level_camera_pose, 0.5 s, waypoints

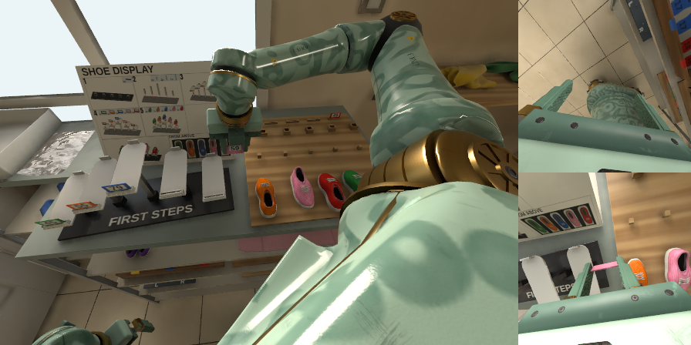R -62 335 377, -11 95 28, 98 6 17, 43. L -321 637 -24, 0 100 0, 65 0 76, 110. Base. Head -50 49. Camera 1297, 0 76 65, 100 0 0
R484584344489595528598506517043 L420659244500600500565500576110 B500500500 E500500

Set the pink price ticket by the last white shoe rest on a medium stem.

R460577319485595527598510519033
